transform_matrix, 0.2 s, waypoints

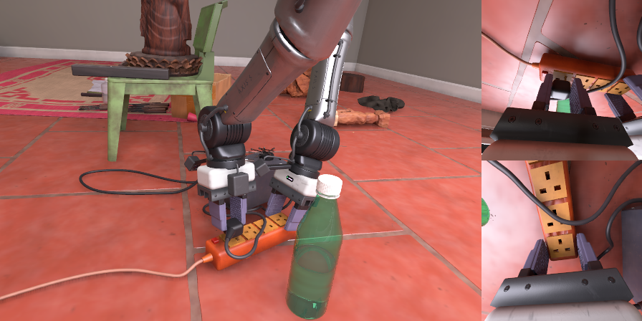R 6 -4 45, 24 24 -94, 71 -71 0, 50. L 108 76 77, -13 19 -97, -72 -70 -4, 31. Base. Camera 27 552 403, 13 -91 -39, -98 -16 6
right matrix: 0.666 0.705 0.244 0.006 0.664 -0.709 0.237 -0.004 0.340 0.004 -0.940 0.045; gripper: 0.050
left matrix: 0.684 -0.718 -0.130 0.108 -0.694 -0.695 0.187 0.076 -0.224 -0.038 -0.974 0.077; gripper: 0.031
base: 0.000 0.000 0.000

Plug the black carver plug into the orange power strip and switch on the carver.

right matrix: 0.663 0.708 0.244 0.006 0.665 -0.707 0.241 -0.003 0.343 0.002 -0.939 0.045; gripper: 0.040
left matrix: 0.678 -0.724 -0.131 0.108 -0.700 -0.689 0.187 0.077 -0.225 -0.035 -0.974 0.074; gripper: 0.000
